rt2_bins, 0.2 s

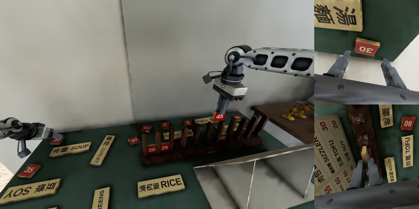R 477 -362 225, 1 -1 -100, 100 -2 1, 9. L 671 406 44, 58 -9 -81, 16 99 0, 66. Base. Camera 128 -19 499, 84 -18 -51, -21 -98 0

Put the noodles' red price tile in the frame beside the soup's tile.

0 128 128 128 128 128 128 255 128 128 128 128 128 128 102 128 128 128
